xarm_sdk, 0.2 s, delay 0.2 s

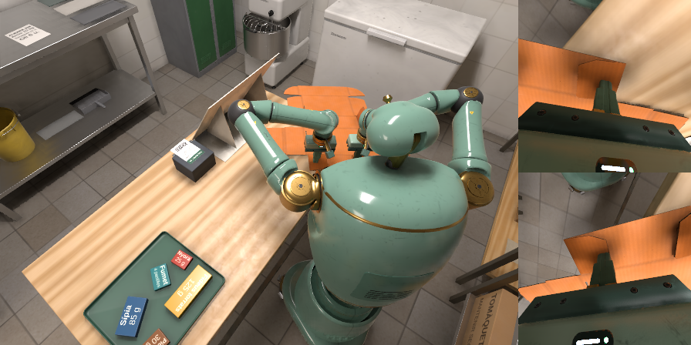R 406 -38 23, 0 -1 -100, 3 100 -1, 0. L 404 125 22, 1 0 -100, 1 100 0, 0. Base. Camera -305 355 911, 59 0 -81, 0 -100 0
right.set_servo_cartesian([406.3, -38.3, 22.8, -179.7, 0.1, 178.2])
right.set_gripper_position(0)
left.set_servo_cartesian([404.1, 125.1, 22.2, 179.8, 0.8, 179.1])
left.set_gripper_position(0)
base.move(0.0, 0.0, 0.0)

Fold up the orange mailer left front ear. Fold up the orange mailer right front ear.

right.set_servo_cartesian([422.8, -42.4, 73.4, -180.3, -0.3, 178.6])
right.set_gripper_position(258)
left.set_servo_cartesian([403.2, 135.0, 65.8, 180.2, 0.6, 179.0])
base.move(0.0, 0.1, 0.0)
